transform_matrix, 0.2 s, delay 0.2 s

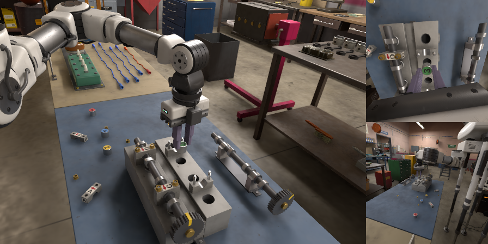R 615 -73 134, -1 1 -100, 100 -1 -1, 25. Base. Camera 272 -499 530, 53 67 -52, 80 -59 6
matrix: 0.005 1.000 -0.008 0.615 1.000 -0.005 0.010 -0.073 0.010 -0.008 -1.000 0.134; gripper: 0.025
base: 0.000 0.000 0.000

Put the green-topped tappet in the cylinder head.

matrix: 0.004 1.000 -0.007 0.615 1.000 -0.004 0.009 -0.073 0.009 -0.007 -1.000 0.126; gripper: 0.000
